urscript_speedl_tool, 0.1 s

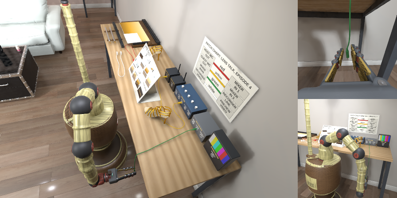R -13 1288 407, 97 0 26, 26 -6 -96, 26. Base. Camera 1854, 6 75 66, 100 -8 0

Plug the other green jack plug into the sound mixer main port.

speedl(in_tool([0.000, 0.000, 0.000, 0.00, 0.00, 0.00]), a=5)
rq_move(254)
set_base([0.000, 0.000, 0.00])
